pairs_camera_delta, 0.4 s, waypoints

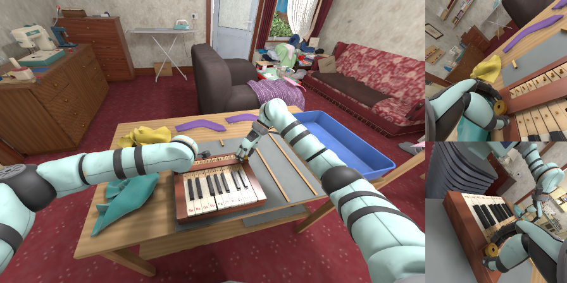R 130 62 608, -4 72 69, -84 34 -42, 30, tips 13 18 104, 20 61 105, 5 61 105. L -131 100 557, -2 73 68, 60 55 -58, 31, tips 13 -17 105, 21 -61 105, 5 -61 105. Base. Head -12 33. Camera 547, 4 -72 -69

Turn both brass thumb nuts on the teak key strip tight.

R: position x=+1 y=-1 z=+1 rotation rx=+0.4 ry=-3.7 rz=-3.7 grip=+1 thumb thumb_x=+0 thumb_y=+0 thumb_z=+0 index index_x=+0 index_y=+0 index_z=+0 middle middle_x=+0 middle_y=+0 middle_z=+0 | L: position x=+0 y=-2 z=-1 rotation rx=+0.8 ry=-7.8 rz=-6.1 grip=+1 thumb thumb_x=+0 thumb_y=+0 thumb_z=+0 index index_x=+0 index_y=+0 index_z=+0 middle middle_x=+0 middle_y=+0 middle_z=+0 | base forward=+0 left=+0 turn_left=+0.0 | head pan=+0.1 tilt=+0.0
